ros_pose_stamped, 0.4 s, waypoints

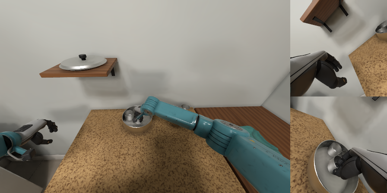R 617 6 832, 2 -1 -100, 91 41 1, 0, tips 16 40 124, 22 54 126, 4 56 125. L 459 388 932, 30 4 -95, -95 -12 -30, 31, tips 15 -24 124, 21 -70 126, 4 -70 125. Base. Head -3 35. Camera 178 -4 1325, 81 -4 -58, -5 -100 0
right_pose: {position: {x: 0.6171, y: 0.0062, z: 0.8319}, orientation: {x: 0.544, y: 0.839, z: 0.002, w: 0.009}}
right_gripper: {position: 0.0000}
right_thumb: {thumb_x: 0.0156, thumb_y: 0.0399, thumb_z: 0.1241}
right_index: {index_x: 0.0217, index_y: 0.0539, index_z: 0.1256}
right_middle: {middle_x: 0.0045, middle_y: 0.0558, middle_z: 0.1251}
left_pose: {position: {x: 0.4589, y: 0.3881, z: 0.9324}, orientation: {x: -0.742, y: 0.652, z: -0.101, w: 0.115}}
left_gripper: {position: 0.0308}
left_thumb: {thumb_x: 0.0150, thumb_y: -0.0239, thumb_z: 0.1244}
left_index: {index_x: 0.0207, index_y: -0.0698, index_z: 0.1258}
left_middle: {middle_x: 0.0044, middle_y: -0.0696, middle_z: 0.1254}
base: {forward: 0.0000, left: 0.0000, turn_left: 0.000}
head: {pan: -0.050, tilt: 0.618}

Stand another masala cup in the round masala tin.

right_pose: {position: {x: 0.6265, y: 0.0125, z: 0.8285}, orientation: {x: 0.544, y: 0.839, z: 0.002, w: 0.010}}
right_gripper: {position: 0.0002}
right_thumb: {thumb_x: 0.0171, thumb_y: 0.0518, thumb_z: 0.1200}
right_index: {index_x: 0.0204, index_y: 0.0463, index_z: 0.1221}
right_middle: {middle_x: 0.0046, middle_y: 0.0509, middle_z: 0.1230}
left_gripper: {position: 0.0305}
left_index: {index_x: 0.0207, index_y: -0.0690, index_z: 0.1258}
left_middle: {middle_x: 0.0044, middle_y: -0.0688, middle_z: 0.1253}
head: {pan: -0.048, tilt: 0.617}
